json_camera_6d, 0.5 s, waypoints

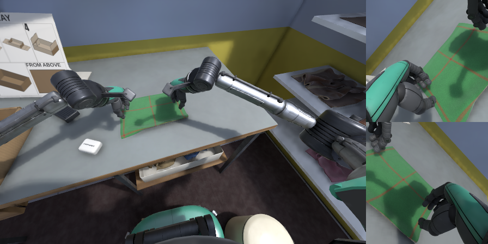R -21 -76 535, -8 58 81, -52 -72 46, 25, tips 15 27 124, 21 66 125, 4 67 125, -12 67 122, -28 69 109. L -220 -40 499, -5 57 82, 0 82 -57, 26, tips 15 -26 124, 21 -67 125, 4 -67 125, -13 -68 122, -27 -70 109. Base. Head -12 42. Camera 1220, 4 -60 -80
{"right": {"position": [-0.021, -0.076, 0.535], "rotation": [-0.848, 0.391, -0.357, -0.524, -0.716, 0.461], "gripper": 0.025, "thumb": [0.015, 0.027, 0.124], "index": [0.021, 0.066, 0.125], "middle": [0.004, 0.067, 0.125], "ring": [-0.012, 0.067, 0.122], "little": [-0.028, 0.069, 0.109]}, "left": {"position": [-0.220, -0.040, 0.499], "rotation": [0.999, 0.027, 0.037, -0.001, 0.822, -0.569], "gripper": 0.026, "thumb": [0.015, -0.026, 0.124], "index": [0.021, -0.067, 0.125], "middle": [0.004, -0.067, 0.125], "ring": [-0.013, -0.068, 0.122], "little": [-0.027, -0.070, 0.109]}, "base": [0.000, 0.000, 0.000], "head": [-0.209, 0.732]}

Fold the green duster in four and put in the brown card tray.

{"right": {"position": [-0.022, -0.075, 0.523], "rotation": [-0.699, 0.546, -0.461, -0.711, -0.601, 0.366], "gripper": 0.033, "thumb": [0.015, 0.023, 0.124], "index": [0.021, 0.071, 0.125], "middle": [0.004, 0.071, 0.125], "ring": [-0.013, 0.072, 0.122], "little": [-0.028, 0.074, 0.109]}, "left": {"position": [-0.231, -0.066, 0.504], "rotation": [0.924, 0.329, -0.195, -0.381, 0.755, -0.534], "gripper": 0.036, "thumb": [0.015, -0.021, 0.124], "index": [0.021, -0.073, 0.125], "middle": [0.004, -0.074, 0.125], "ring": [-0.013, -0.074, 0.122], "little": [-0.027, -0.075, 0.109]}, "base": [0.000, 0.000, 0.000], "head": [-0.208, 0.733]}
